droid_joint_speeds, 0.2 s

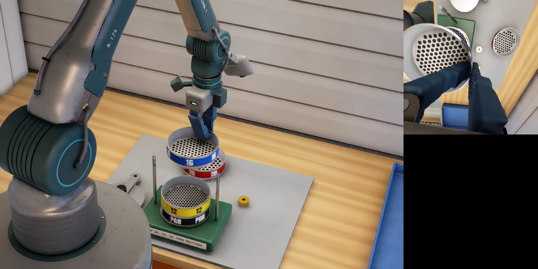R joints 31 39 113 0 28 86, 455 -259 246, 0 0 -100, 89 -47 0, 2. Torso joints 392. Base. Camera -833 -267 1203, 80 1 -60, 3 -100 2

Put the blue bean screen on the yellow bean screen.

[-0.04, 0.30, 0.17, 0.01, -0.50, 0.05, 1.00, 0.000, 0.000, 0.000, 0.00]
